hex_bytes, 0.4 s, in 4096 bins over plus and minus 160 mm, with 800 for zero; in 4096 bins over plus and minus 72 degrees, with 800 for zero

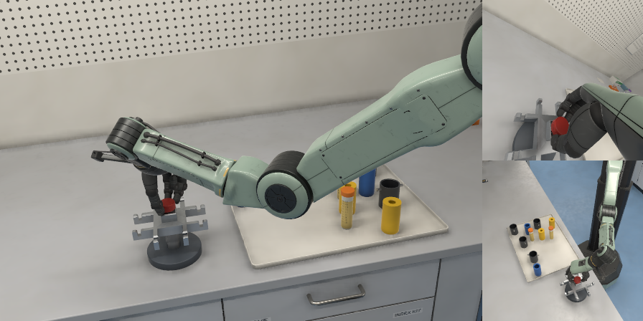R -227 631 1015, 0 100 0, 37 0 93, 37, tips 19 27 148, 32 84 150, 7 83 150, -14 52 68. Base. Camera 1686, -3 46 89, 100 7 0

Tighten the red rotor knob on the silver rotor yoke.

7F77FD8027FE8024709C58087F57FF7F980F80080D81D8008077E5867800800800
